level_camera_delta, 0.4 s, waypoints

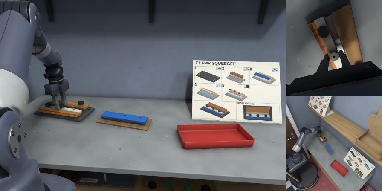R -411 403 842, 1 100 0, 34 0 94, 36. Base. Camera 458, 0 38 92, 100 -1 0

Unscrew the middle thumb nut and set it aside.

R499501500500568500489 B500500500
